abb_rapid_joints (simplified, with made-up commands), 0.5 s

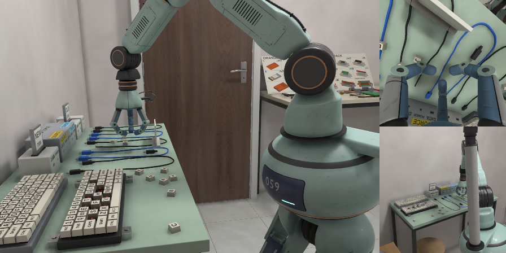R joints 53 38 93 9 46 -129, 311 -437 903, 0 0 -100, 36 93 1, 28, tips 0 -22 133, 19 11 133, -19 10 133. Torso joints 275. Base. Camera 646 564 1173, -48 -85 -23, -87 49 -2
MoveAbsJ [53.2,37.6,92.6,9.4,45.5,-128.5], v10, fine, tool0;
g_MoveTo 27.7;
Set_thumb [0.0,-22.2,132.8];
Set_index [18.8,11.0,132.9];
Set_middle [-18.8,10.4,133.0];
Set_torso [274.9];
Set_base [0.0,0.0,0.0];

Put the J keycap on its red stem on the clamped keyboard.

MoveAbsJ [55.8,45.5,80.7,8.9,49.4,-129.7], v150, fine, tool0;
g_MoveTo 27.5;
Set_thumb [0.0,-21.8,132.7];
Set_index [18.6,11.0,132.9];
Set_middle [-18.7,10.3,133.0];
